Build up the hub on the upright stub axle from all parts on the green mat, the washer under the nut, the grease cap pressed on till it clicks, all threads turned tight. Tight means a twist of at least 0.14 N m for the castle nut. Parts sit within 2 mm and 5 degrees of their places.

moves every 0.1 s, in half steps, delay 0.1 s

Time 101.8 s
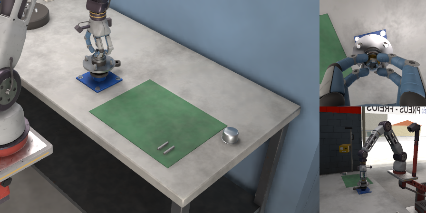C537 R461734632500600500429500570016t518484631i518516631m482516631r482484631e427608572

R500500500500386500500
R500500500500384500500t500502500i500498500m500498500r500502500
R500500500500384500500t500505500i500495500m500495500r500505500
R500500500500396500500i500495500m500495500
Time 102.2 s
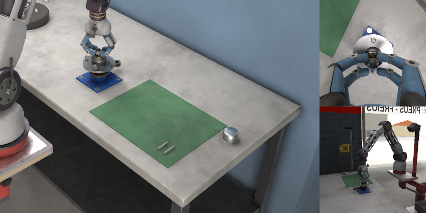C537 R461734632500600500400500505014t518485631i518515631m482515631r482485631e427608572

R500500500500436500500t500504500i500495500m500495500r500505500
Rt500504500i500495500m500495500r500505500
Ri500495500m500495500r500505500
R500500500500510500500t500504500i500495500m500495500r500505500
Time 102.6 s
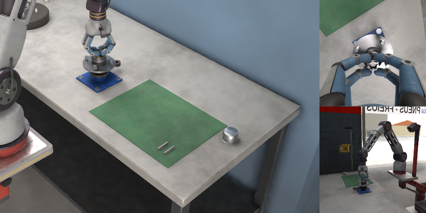C537 R461734632500600500406500467001t518491631i518508631m482508631r482492631e427608572

R500500500500550500500t500504500i500496500m500496500r500504500
R500500500500592500500t500500499i500498499m500498499r500502499
R500500500500612500500t500503497i500494496m500494496r500506496
R500500500500614500500t500506494i500490492m500489492r500510492
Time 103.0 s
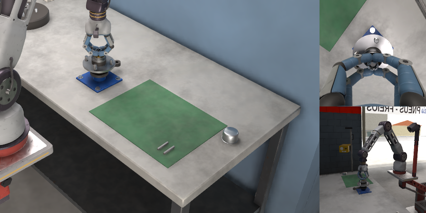C537 R461734632500600500401500510000t518492631i518506631m482507631r482494631e427608572

R500500500500614500500t500509494i500487491m500486490r500513491
R500500500500614500500t500508494
R500500500500614500500t500508495i500488492m500486491r500513492
R500498500500616500500
